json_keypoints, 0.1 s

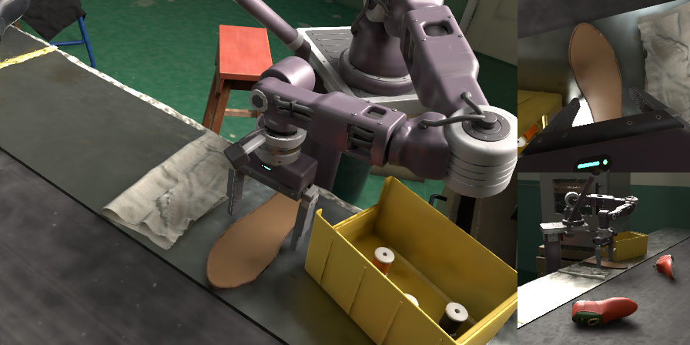R 231 -206 800, 0 0 -100, -78 -63 0, 108. Camera 756 -446 1380, -71 29 -64, 29 95 11
{"arm": {"points": [230.5, -206.5, 920.1, 280.3, -166.1, 800.1, 180.9, -246.7, 800.0]}}

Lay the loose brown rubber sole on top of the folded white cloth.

{"arm": {"points": [230.3, -206.1, 914.2, 280.1, -165.7, 794.2, 180.8, -246.3, 794.1]}}
